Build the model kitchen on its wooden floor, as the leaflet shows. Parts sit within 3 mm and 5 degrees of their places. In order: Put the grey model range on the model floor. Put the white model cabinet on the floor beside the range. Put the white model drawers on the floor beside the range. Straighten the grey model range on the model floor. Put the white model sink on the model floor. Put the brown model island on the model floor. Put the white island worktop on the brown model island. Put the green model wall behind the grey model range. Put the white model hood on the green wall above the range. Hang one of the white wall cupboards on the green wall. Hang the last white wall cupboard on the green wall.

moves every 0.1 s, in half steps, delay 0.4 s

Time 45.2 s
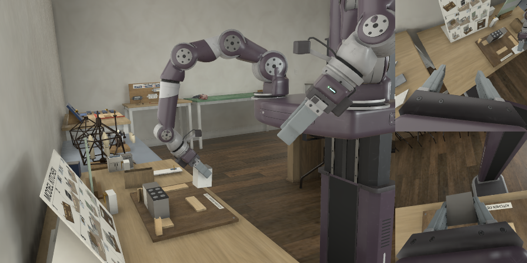C512 R506602536561576522532501405056e492491526 L541538402438575522533499594071e589433418

R537492408497554496500
R528494435496540498500
R517494458498526498500
R511496479498514498500
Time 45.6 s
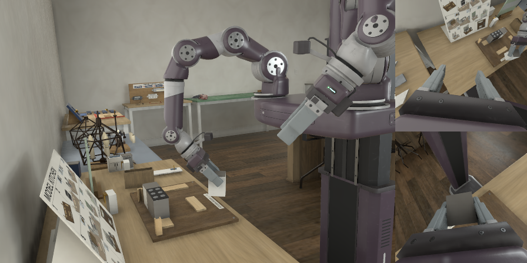C512 R519600508567573487480501402056e494490519 L541538402438575523533499594071e589433418

hold
hold
hold
B502497500
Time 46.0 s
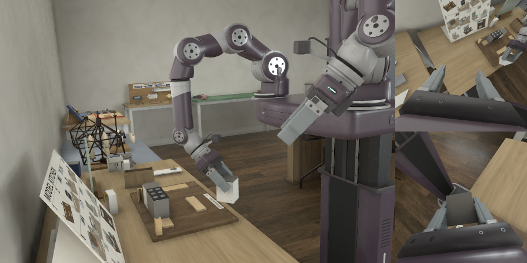C512 R525599493562571467453500412056e496489515 L541538402438575523533499594071e589433418

B506489500
B513477501
B519465501
B525455501
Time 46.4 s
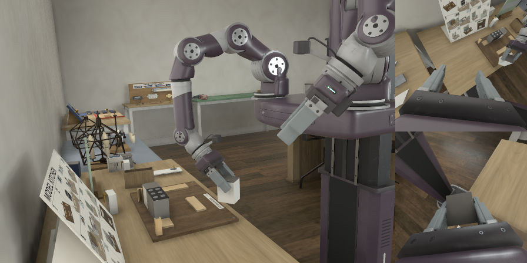C512 R525599493562570465451500413056e496489515 L541538402438575523533499594071e589433418

B529448501
B531445501
B530445501
B529448501
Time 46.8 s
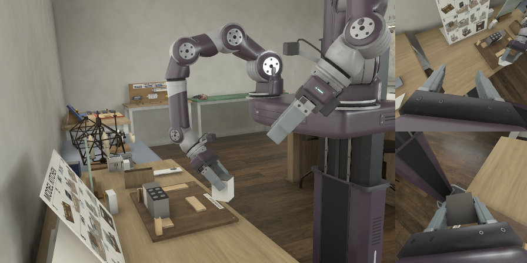C512 R519599498561571466451500413056e489489522 L535538407437575523533499594071e582433425

B526454501
B521463501
B515473500
B508485500
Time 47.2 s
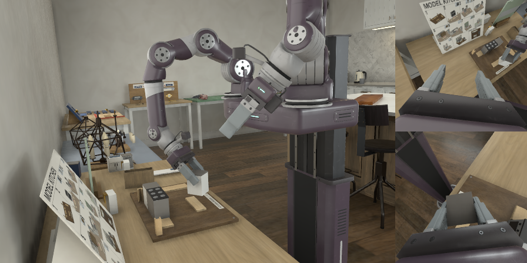C512 R498599515562570465451500413056e469489538 L514538425438575522533499594071e563433441

hold
hold
hold
hold
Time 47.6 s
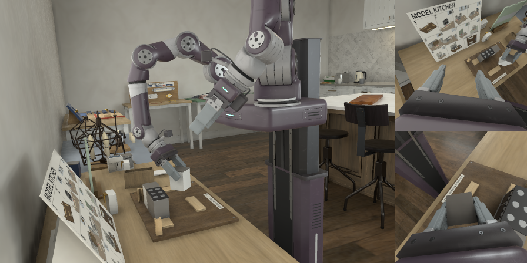C512 R483599528562570465451500413056e455489549 L499538437438575522533499595071e548433453

hold
hold
R500498502
hold
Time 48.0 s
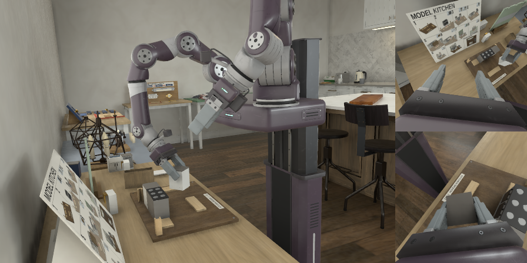C512 R483599527562571466452500413056e454489550 L500538437437575522532499595071e548433454

hold
hold
R500490486500506500500
R500480466500514500500
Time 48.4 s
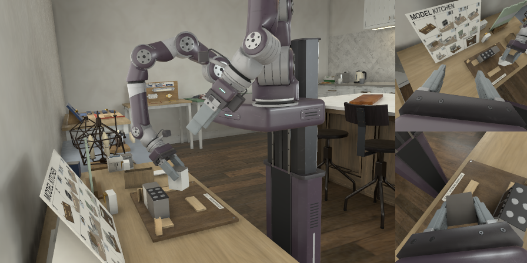C512 R482599528562570466451500413056e454489550 L499538437438575522533499595071e547433454

R503466440500524500500
R502454418498532500500
R496444397498540500500
R490436382498546500500
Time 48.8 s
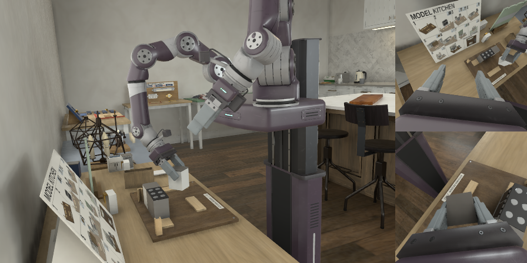C512 R483599527562571465451500413056e454488550 L499538437438575522533499595071e547433454

R485438373496548500500
R483448373496546498500
R476474386496544500500
R471504406498542502500
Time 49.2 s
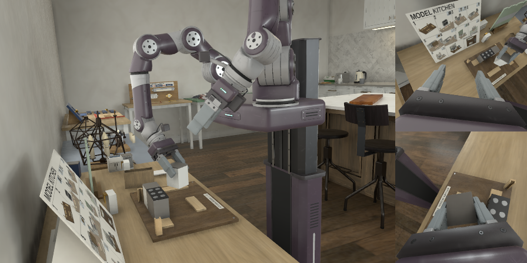C512 R482590510552571453433500426056e460480542 L499538437438575522533499595071e547433454

R477554443500530502500
R487592474500514500500
R493598495500506500500
R496582502
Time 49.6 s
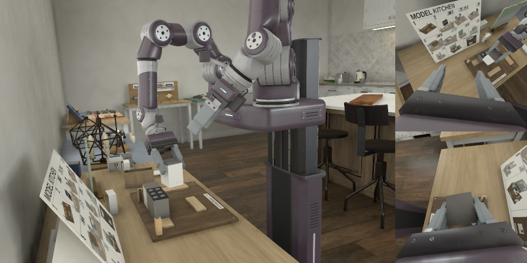C512 R479581487538570440415501448056e470472530 L499538437438575522533499595071e547433454

R500560502
R502540502500502502500
R502520502
hold
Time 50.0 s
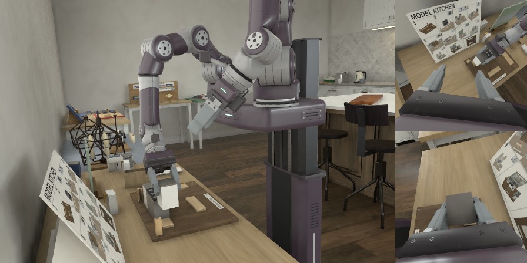C512 R475594476527570434407501463056e469487524 L499538437438575522533499595071e547433454

hold
hold
hold
hold
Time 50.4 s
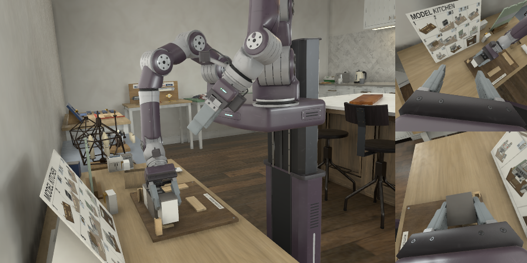C512 R475605476525570434407500464056e468496523 L499538437438575522533499595071e547433454

R502496504
hold
R500498504
hold
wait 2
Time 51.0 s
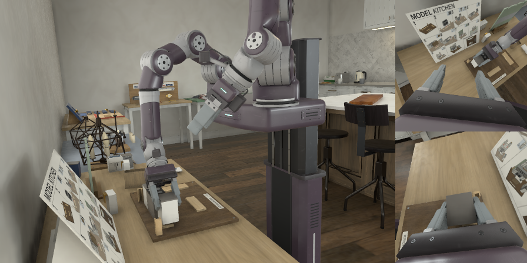C512 R475605476525571434407500464056e468496523 L499538437438575522533499595071e547433454

R498500504
R493502505
R491504507
R491504507
R491502507
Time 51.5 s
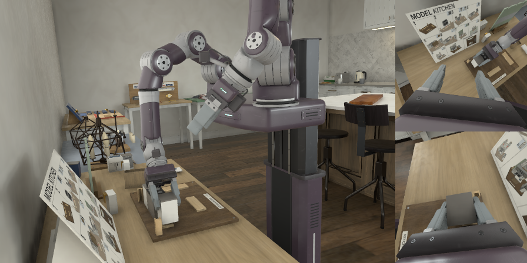C512 R474606476525571434407500464056e468496523 L499538437438575522533499595071e547433454

R493502507
R495506505
R500508504
R500510502
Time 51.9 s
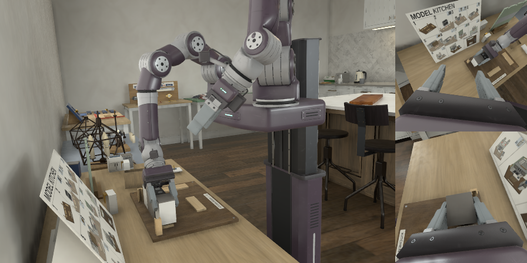C512 R472607477525570434407500464056e467497524 L499538437438575522533499595071e547433454

R502510502
R502510502
R500510502
hold
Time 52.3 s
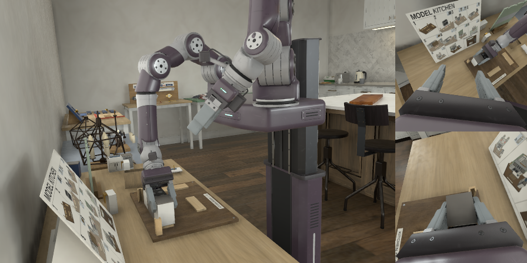C512 R471608478525570434407500464056e466498525 L499538437438575522533499595071e547433454

R502498502
hold
hold
hold
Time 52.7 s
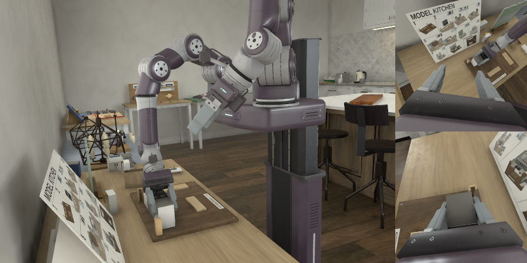C512 R471610478525571434407500464056e466501524 L499538437438575522533499595071e547433454

hold
hold
R500498502500500500515
hold
hold
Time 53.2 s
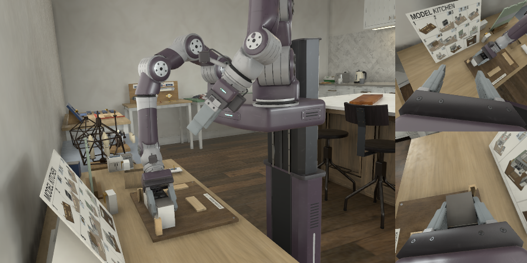C512 R471610478525571434407500464056e466501524 L499538437438575522533499595071e547433454

hold
R502496502
R499486510
R494472519
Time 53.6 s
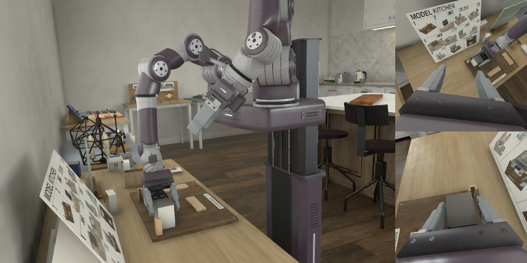C512 R471610478525571434407500464071e466501524 L499538437438575522533499595071e547433454

R490458531
R489452539500502500500
R481454554500506500500
R475460570500512500500
R467472593500520500500
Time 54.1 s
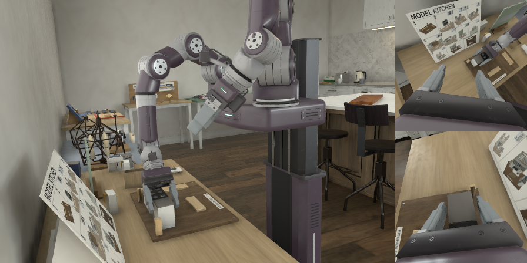C512 R471609479525571434407500464071e465498526 L499538437438575522533499595071e547433454

R458484612500526500500
R453492623502532498500
R453498625502534498500
R450500627502534500500
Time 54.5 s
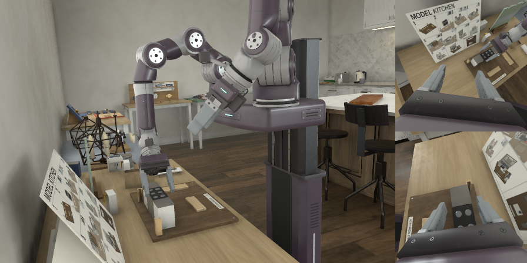C512 R467598490522571433405499469071e462488535 L499538437438575522533499595071e547433454

R449500625504534500500
R448500627504536500500
R449502625504536500500
R450504627504536500500
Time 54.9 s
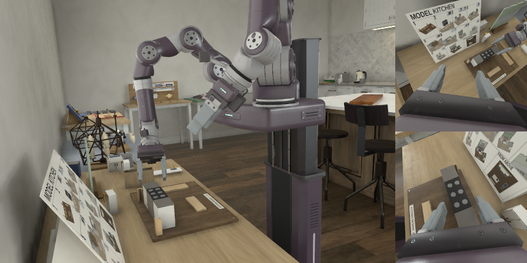C512 R457596514507571430401500490071e458485557 L499538437438575522533499595071e547433454

R450506629504536498500
R450504629504536500500
R450504629502536500500
R448504629502536500500
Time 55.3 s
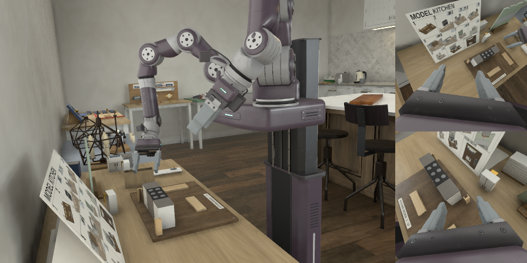C512 R446596540489572431401500515071e458485580 L499538437438575522533499595071e547433454

R448504629504536498500
R448502629504536498500
R450502629502536498500
R450502631502536498500
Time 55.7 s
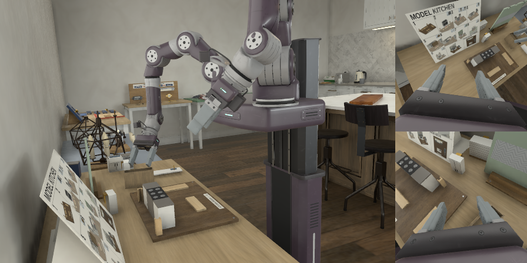C512 R436597567473572437408500540071e463486599 L499538437438575522533499595071e547433454

R450502631504536500500
R450500631504536500500
R450500631502536500500
R450500627502536498500
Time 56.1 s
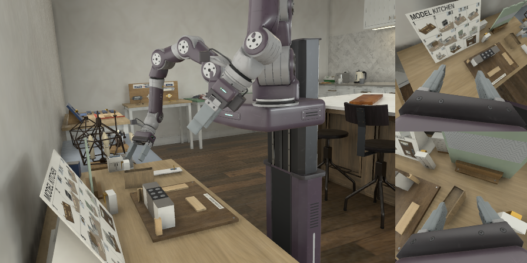C512 R425598593459573446421501561071e467489611 L499538437438575522533499595071e547433454

R453502621502534498500
R461500608504530500500
R467500589504524500500
R476500564502518500500
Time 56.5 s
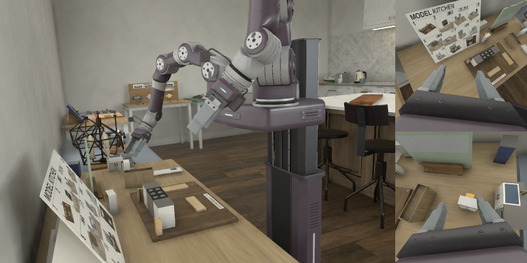C512 R415598620447574458439501579071e470495620 L499538437438575522533499595071e547433454

R485500542502514500500
R491498523
hold
hold
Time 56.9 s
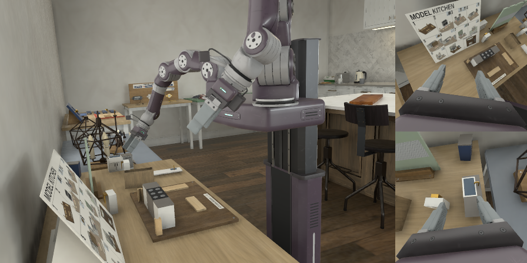C512 R407599641441575469454501589071e472503625 L499538438438575522533499595071e547433454

hold
hold
hold
R502498496
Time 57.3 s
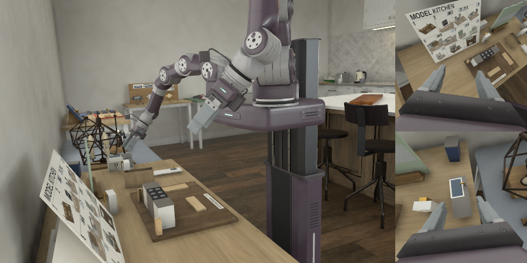C512 R404599649439575474461500592071e472506626 L499538437438575522533499595071e547433454

hold
R502496496
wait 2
R495510495
R485522490
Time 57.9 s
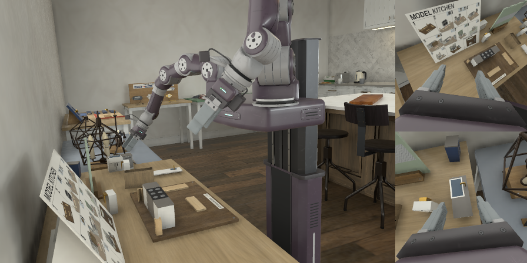C512 R404599648439575475461500592071e472506626 L499538438438575522533499595071e547433454

R477538487
R473546487
R475544487
R479536489
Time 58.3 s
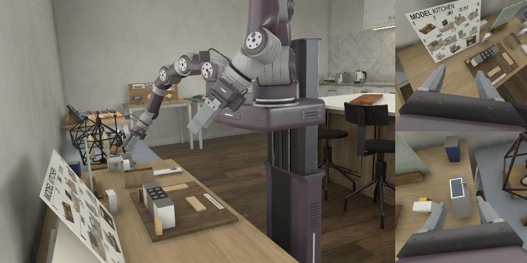C512 R403600648439575475461500592071e472507626 L499538438438575522533499595071e547433454

R485526492
R491518495
hold
R500500498
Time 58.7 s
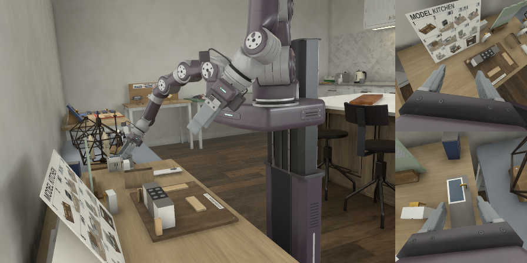C512 R398609645440575474461500592071e470519623 L499538438438575522533499595071e547433454

hold
R502498498500500500475
hold
hold
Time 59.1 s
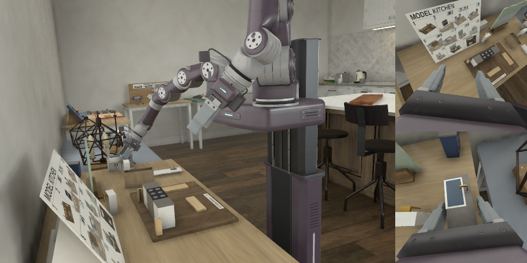C512 R396614644440575474461500592071e469526621 L499538437438575522533499595071e547433454

hold
hold
hold
R502482498
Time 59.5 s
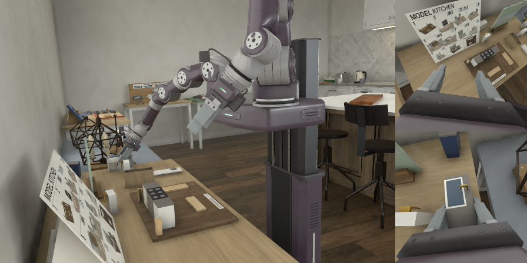C512 R396614644439575474461500592056e469526621 L499538438438575522533499595071e547433454

R503462494
R508438485500500502500
R518422468498498504500
R533410446498496504500
R545410427498494504500
R556430406498490502500
R561454395498486500500
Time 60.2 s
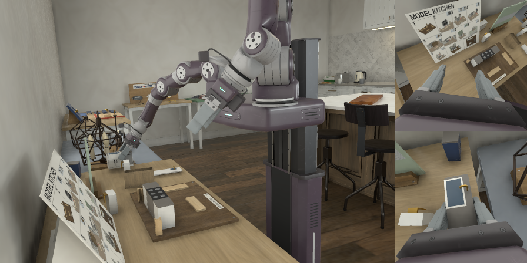C512 R396607643439575475462500592056e468516622 L499538438438575522533499595071e547433454

R564478387498486498500
R566494385498486498500e502454464 Le500500502
R568502385500488498500
R566504385500488498500
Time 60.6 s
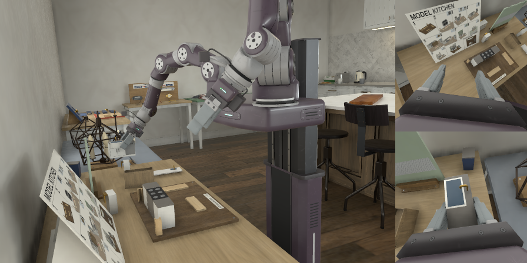C512 R404591630438573473459499591056e469491619 L499538437438575522533499595071e547433454

R566502385500488496500
R568500385500490498500
R568498385500490498500
R566498387500490498500
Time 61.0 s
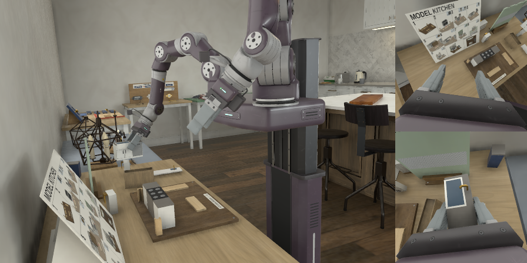C512 R417589607441574468451499587056e471480610 L499538437438575522533499595071e547433454

R563504393498490498500
R560514401498490500500
R550528423498488502500
R539538448498488502500
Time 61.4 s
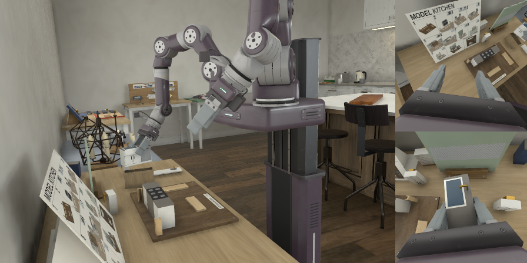C512 R431589583445576465445499584056e471476599 L499538437438575522533499595071e547433454

R526536471498492502500
R518528488498494502500
R511514495
hold
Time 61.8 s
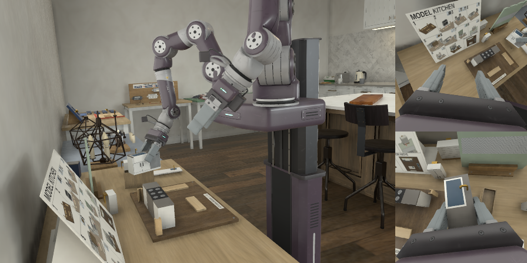C512 R443593563448576461439499580056e471479587 L499538437438575522533499595071e547433454

hold
B500500499
B498504492
B494511477
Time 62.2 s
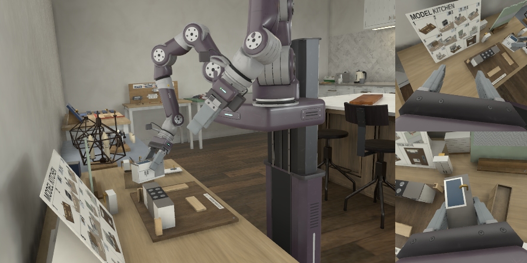C512 R446599559450575457435500576056e469486587 L499538437438575522533499595071e547433454

B489518460
B485524447
B483530437
B482533430
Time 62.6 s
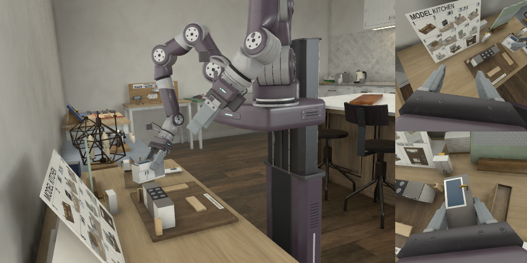C512 R447599559449575457436500577056e470486587 L499538437438575522533499594071e547433454

B482534428
B482532430
B484529437
B487524448
